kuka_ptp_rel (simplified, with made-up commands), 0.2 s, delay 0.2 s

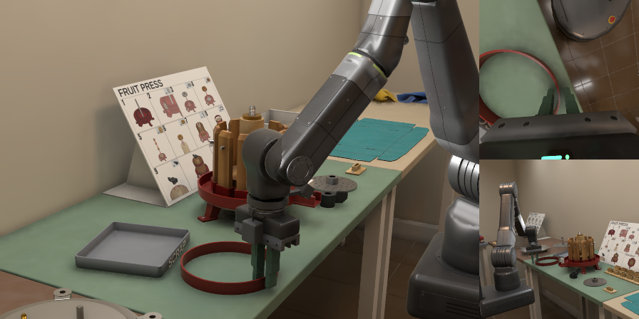R joints -53 39 98 0 43 -18, 377 314 22, 0 0 -100, -95 33 0, 20. Torso joints 378. Base. Camera -51 1274 542, 43 -86 -28, -89 -45 2

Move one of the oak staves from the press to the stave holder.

PTP_REL {A1 0.10, A2 -1.35, A3 -0.27, A4 0.01, A5 1.61, A6 -0.12}
